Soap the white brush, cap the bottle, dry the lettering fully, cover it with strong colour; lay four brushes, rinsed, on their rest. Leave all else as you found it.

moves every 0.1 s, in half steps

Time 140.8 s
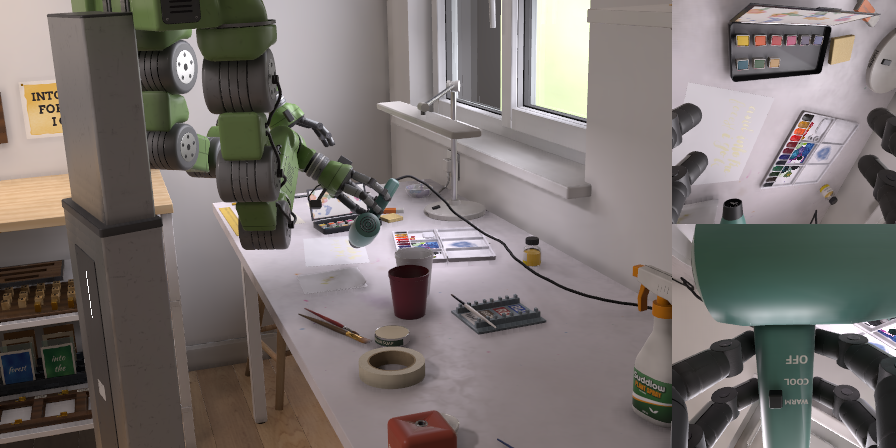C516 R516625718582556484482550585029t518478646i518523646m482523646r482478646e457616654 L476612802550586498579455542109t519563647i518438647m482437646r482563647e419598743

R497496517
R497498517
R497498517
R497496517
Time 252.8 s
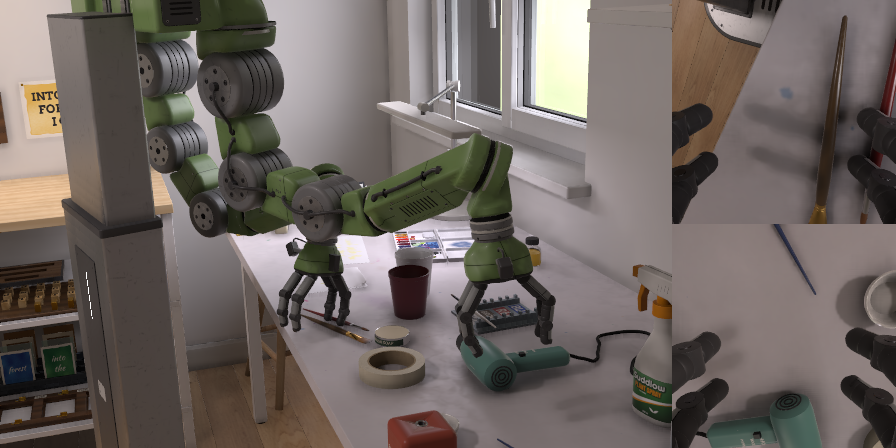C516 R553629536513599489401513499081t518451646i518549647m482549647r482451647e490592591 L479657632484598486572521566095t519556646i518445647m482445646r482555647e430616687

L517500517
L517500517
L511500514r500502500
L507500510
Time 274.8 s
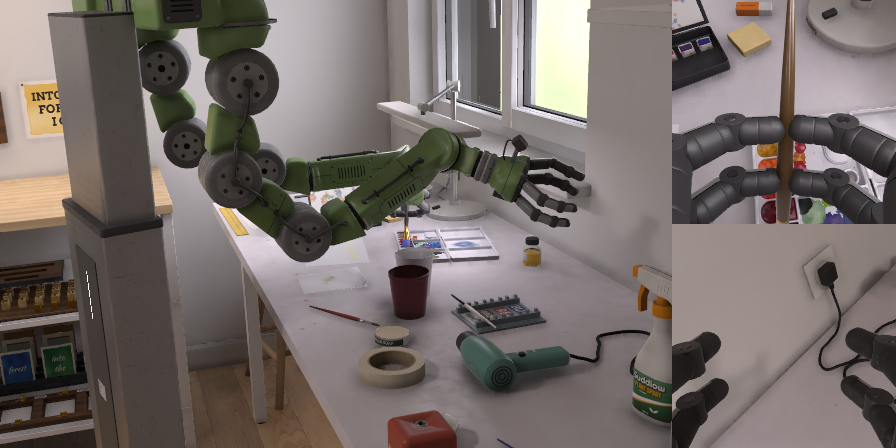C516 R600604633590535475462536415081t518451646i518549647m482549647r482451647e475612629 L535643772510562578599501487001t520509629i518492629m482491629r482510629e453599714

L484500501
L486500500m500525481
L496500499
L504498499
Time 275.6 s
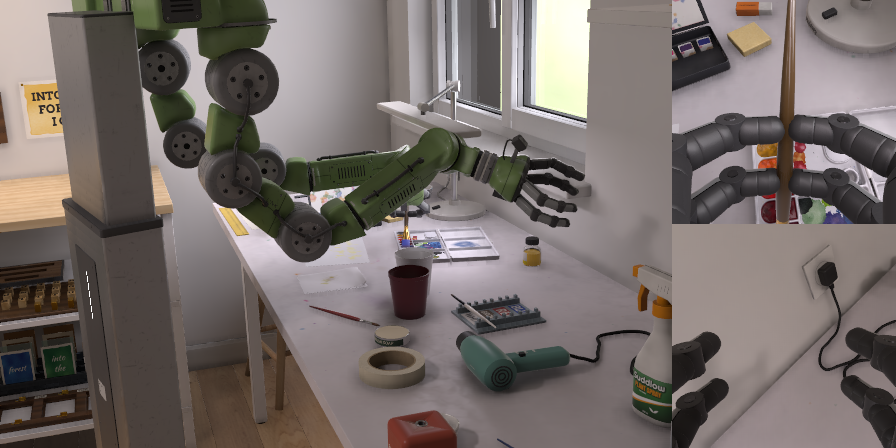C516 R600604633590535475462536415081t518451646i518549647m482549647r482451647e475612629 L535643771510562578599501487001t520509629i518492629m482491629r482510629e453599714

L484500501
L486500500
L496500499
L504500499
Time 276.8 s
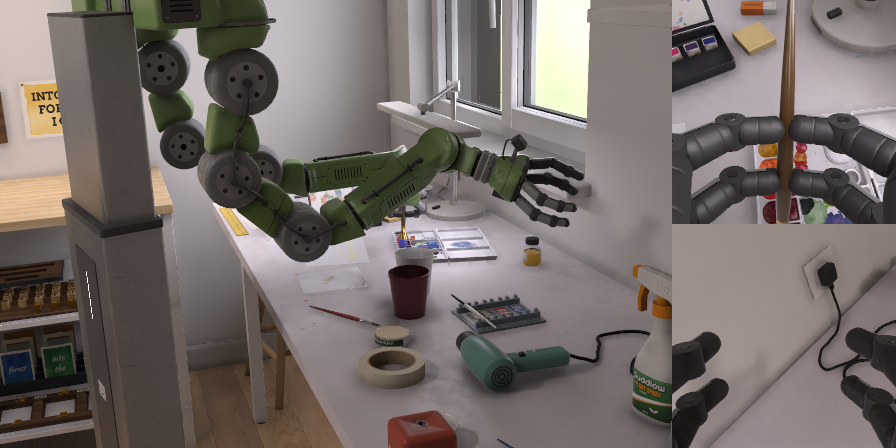C516 R600604633590534475462536415081t518451646i518549647m482549647r482451647e475612629 L534643771510562578599500487001t520509629i518492629m482491629r482510629e451600713

L506498500
hold
L497500500
hold
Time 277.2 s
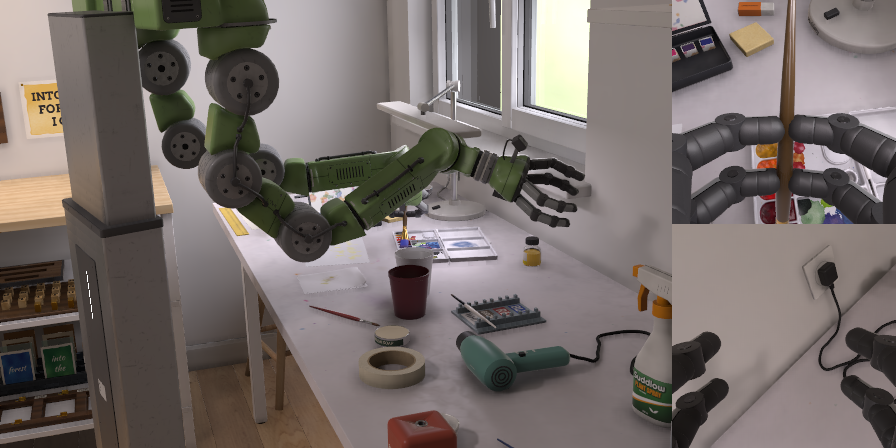C516 R600604633590535475462536415081t518451646i518549647m482549647r482451647e475612629 L535643771510562578599501487001t520509629i518492629m482491629r482510629e452600713

hold
Rt500496502i500504501m500504501r500496501
Rt500488502i500512501m500512501r500488501
Rt500482502i500520501m500520501r500480501
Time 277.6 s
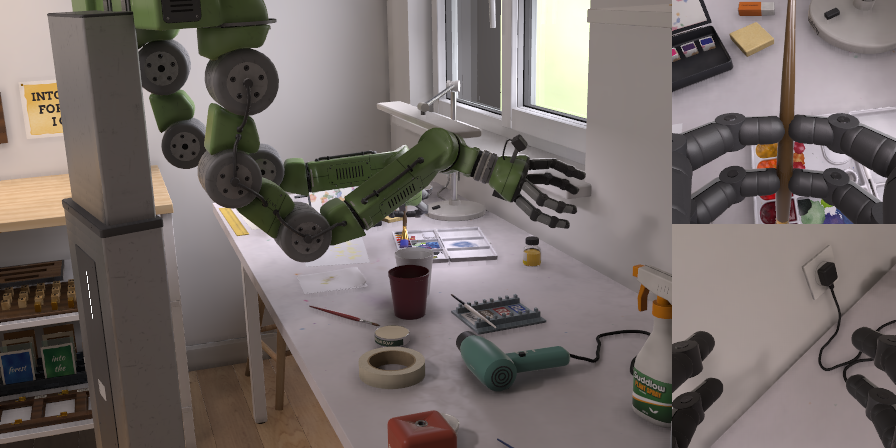C516 R600604633590535475462536415096t518443648i518556648m482556648r482444648e475612629 L535643772510562578599500487001t520509629i518492629m482491629r482510629e452600713

Rt500480499i500521499m500521499r500480499
Rt500486498r500486498 Lt498485489i501526477m501525482r501473479
Rt500492498
Rt500497499
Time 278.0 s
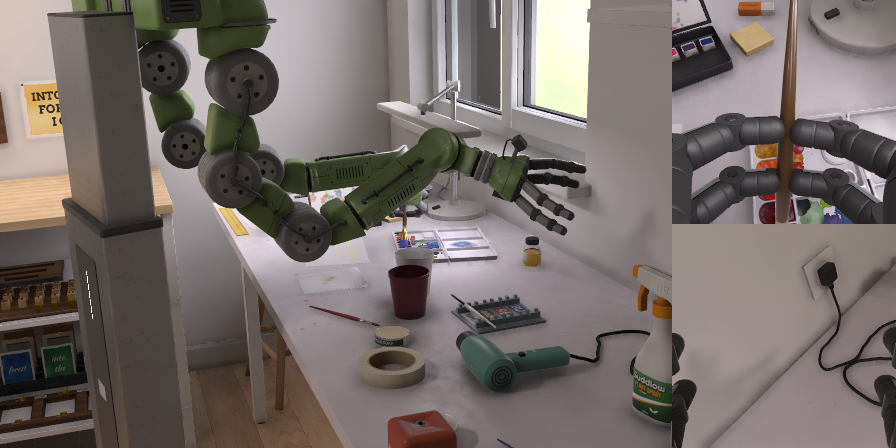C516 R600604633590535475462536415126t518426647i518574647m482574647r482427646e475612629 L535643771510562578599500487001t517510629i518493629m482491629r482510629e452600713

Rt500499500r500499500
Rt500501500
R496498501t500505500i500497500m500498500r500504500 L497498500
R487498507497498500500t500510500i500492500m500492500r500510500 L497492500
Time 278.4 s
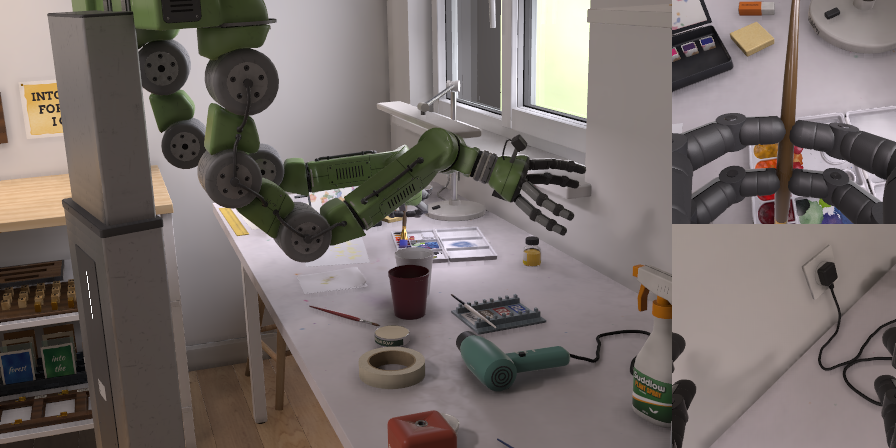C516 R600604634590535475462536414126t518428647i518572647m482572647r482429647e475612629 L535643771510562578599501487001t516510629i518493629m482491629r482510629e452600713

R475500517496494501500t500512500i500489500m500489500r500512500 L497482500
R453500532490490504500t500511500i500489499m500489499r500512500 L496472499500502497500
R433502547484486504500t500508500i500490499m500490499r500512500 L492468497499504496500
R418506559482480504500t500506500i500489500m500489500r500512500 L484472493497506494500
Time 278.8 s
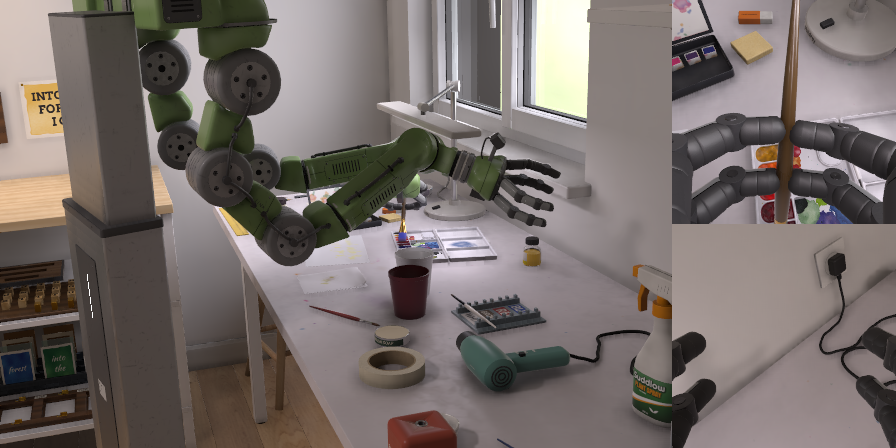C516 R589605642591535480470527409100t518442647i518558646m482558647r482444647e468614628 L534637771513562577599498485001t516510629i518493629m482491629r482510629e449600713

R408508566480478506500t500504500i500488500m500488500r500512500 L477480489497510492500
R404510568480476506500t500505500i500488500m500488500r500512498 L473488484496514490500
R404512568482474504500t500506500i500488497m500488497r500512493 L470490482496516490500
R404516568484474501500t500508500i500488491m500488491r500512488 L468492479494518492500
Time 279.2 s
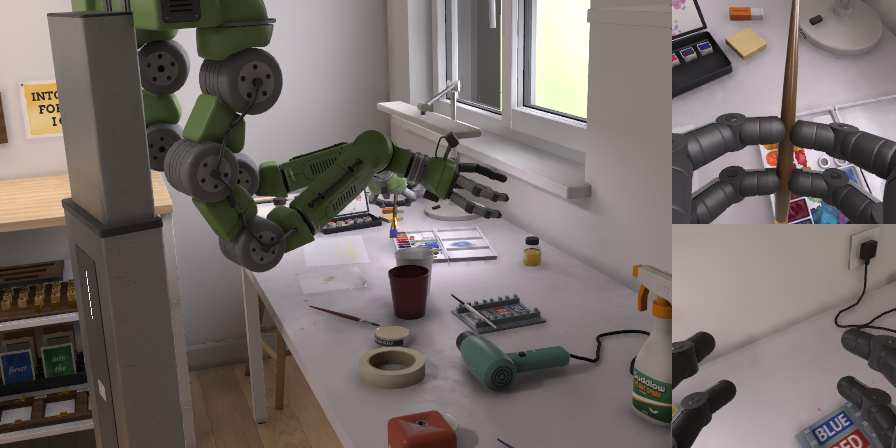C516 R568607657593536492486512402079t518448647i518544645m482544645r482460643e454614622 L528635767526564573596491474001t516510629i518493629m482491629r482510629e438604712

R402518566486474500500t500509500i500487486m500487486r500512486 L466496480493518496500
R404520562486472497500t500509496i500490487m500490487r500504493 L468508482489518508500t502484489i500525478r500473480
R408522561490472496500t500509492i500497493m500496493r500504494 L469522480483518520500
R414526555494474494500t500509489i500498497m500498497r500501498 L473538479479516527500
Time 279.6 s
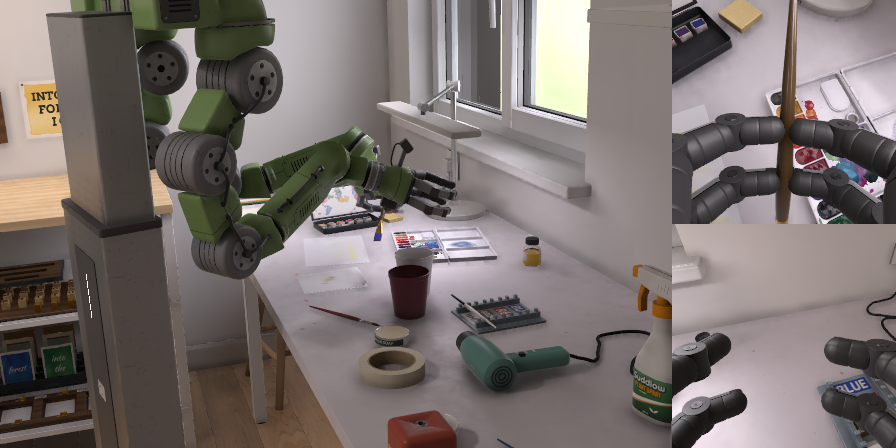C516 R548612671594534507506504400056t518460641i518532632m482532632r482468632e444614611 L522638762529573562592495462001t518509629i518492629m482491629r482510629e428605711

R418526551496474493500t500510487i500499499m500499499 L476546479477514531500
R424526548497474492500t500510496i500493497m500493497r500505498 L479540482480512525500
R428528544500476489500t500498501i500499499m500499499r500501500 L483528486484508516500
R429530539503476489500t500500499r500499500 L489514491
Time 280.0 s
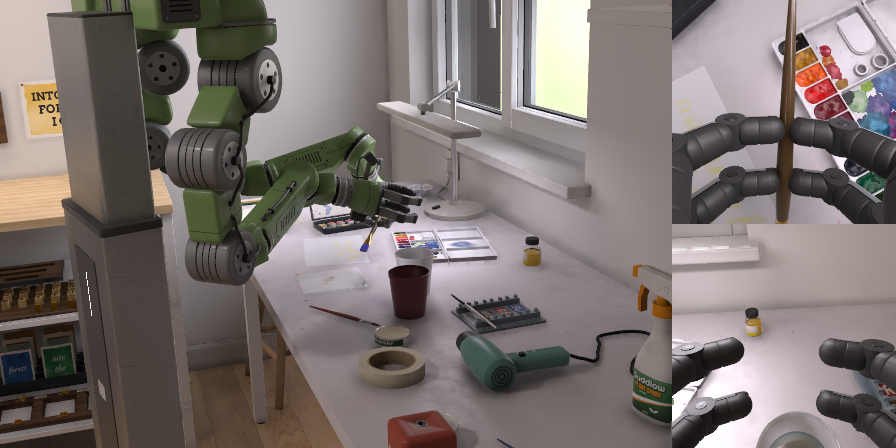C516 R532617681593527523524501403045t518467636i518529630m482528630r482471630e443613598 L518647758521584550589504455001t518509629i518492629m482491629r482510629e429604713

R429532537506476486500t500502498i500497499m500497499r500504499
R431532535507476484500t500510496i500488496m500488496r500512495 L499498499500502500500
R435534534509478486500t500501497i500502500m500502500r500499500
R443534531511480486500i500505502m500505502
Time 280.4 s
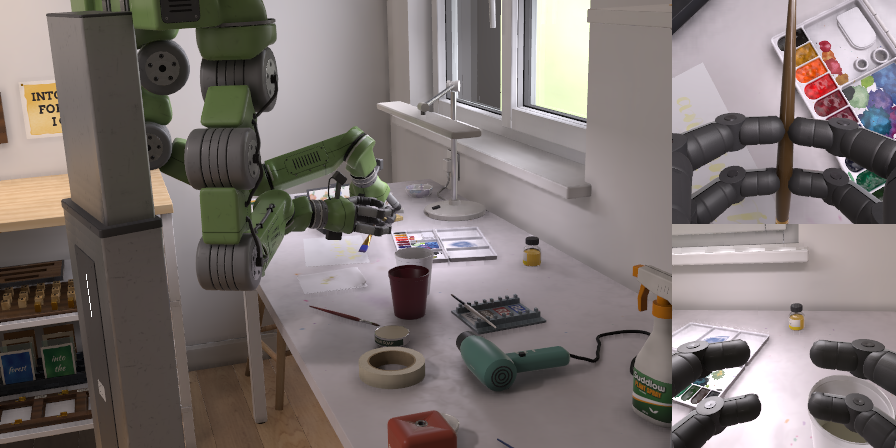C516 R518624689591515540540503408037t518472631i518525629m482525629r482475628e448612589 L517647758521584549589505454001t518509629i518492629m482491629r482510629e429604713

R450530527510482487500t500496499
R455528525509482489500m500504501
R458528525507484490500
R460526528506486492500
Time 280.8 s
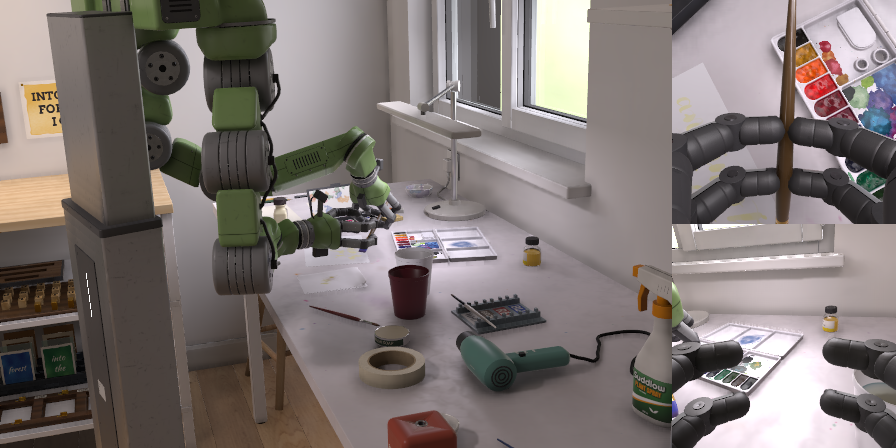C516 R508630696586505551551505414045t518469631i518531631m482531631r482470630e453614587 L517647758521584549589505454001t518509629i518492629m482491629r482510629e429604713

R463526528504486493500
R465526530501486493500
R466524534500486494500
R469522537500486497500
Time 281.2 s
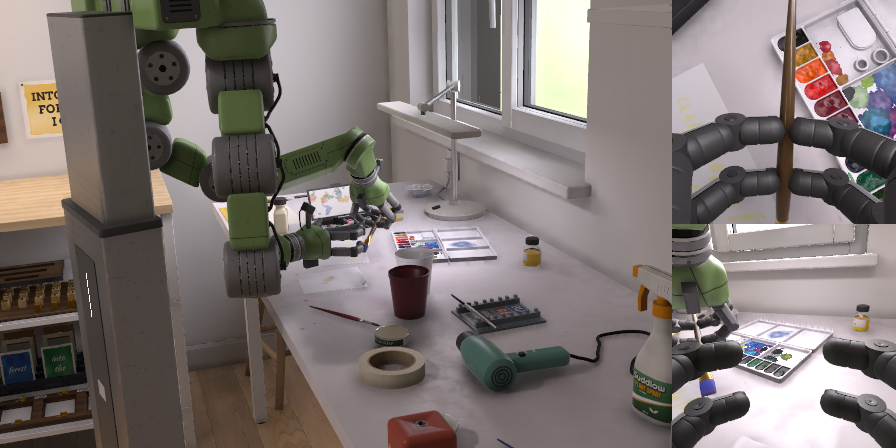C516 R501636703580500560560503420045t518469631i518531631m482531631r482470630e456616591 L518647758521584549589505454001t518509629i518492629m482491629r482510629e429604713

R472522537499486499500
R474522537496486499500
R477520540494486500500
R480520540493486504500
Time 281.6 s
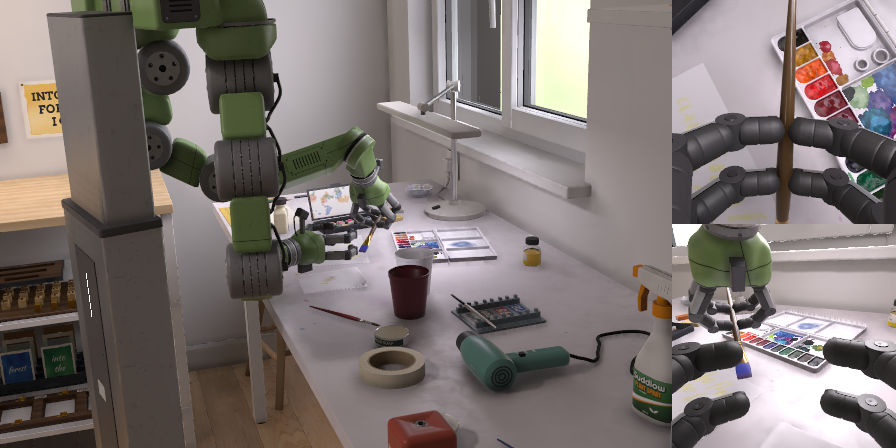C516 R496641712574502567567501426045t518469631i518531631m482531631r482470630e457618595 L518647758521584549589505454001t518509629i518492629m482491629r482510629e429604713

R482518541492486506500
R484516544489486506500
R489518545487484507500
R491516545487484507500
